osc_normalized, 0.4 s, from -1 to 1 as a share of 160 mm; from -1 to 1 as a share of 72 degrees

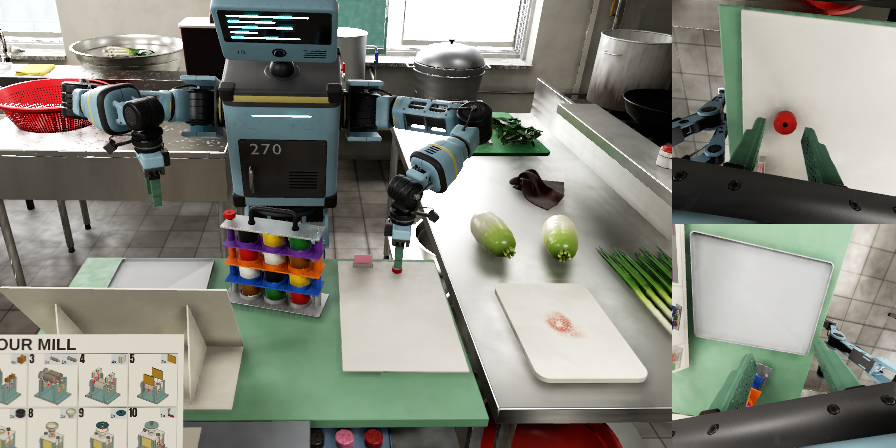R 435 -303 1108, 0 -1 -100, -91 -42 1, 66. L 395 327 900, -1 -1 -100, 99 -14 -1, 42. Base. Camera 1737 84 1733, -88 4 -47, 4 100 3

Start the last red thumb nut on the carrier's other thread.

[0.063, 0.236, 0.024, 0.007, -0.001, 0.304, -0.20, -0.001, -0.001, -0.138, 0.000, 0.000, 0.000, 0.23, 0.000, 0.000, 0.000]
